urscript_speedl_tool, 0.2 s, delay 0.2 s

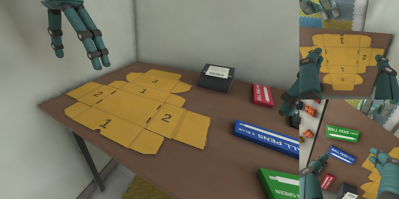R 257 109 133, 1 100 -1, -100 1 -1, 102, tips 0 -61 145, 12 58 147, -12 58 147. L -161 79 292, 0 100 0, -87 0 50, 126, tips 0 75 145, 12 -74 147, -12 -74 147. Base. Head 13 34. Camera 1049, 0 56 83, 100 0 0

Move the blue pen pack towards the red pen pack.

speedl(in_tool([-0.053, -0.039, 0.038, 0.00, 0.01, -0.71]), a=5) # right
rq_move(94) # right
set_thumb([0.000, 0.022, 0.001]) # right
set_index([0.000, 0.001, 0.000]) # right
set_middle([0.000, 0.001, 0.000]) # right
speedl(in_tool([0.000, 0.000, 0.000, 0.00, 0.00, 0.00]), a=5) # left
rq_move(0) # left
set_thumb([0.000, 0.000, 0.000]) # left
set_index([0.000, 0.000, 0.000]) # left
set_middle([0.000, 0.000, 0.000]) # left
set_base([0.000, 0.000, 0.00])
set_head([0.00, 0.00])
